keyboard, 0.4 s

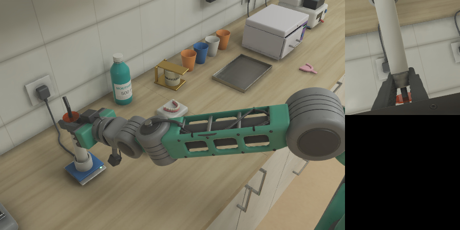R -287 587 649, -78 31 55, -58 0 -82, 22. Camera 1680, 0 66 75, 100 0 0

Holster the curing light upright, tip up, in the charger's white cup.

> f10 s1 x22
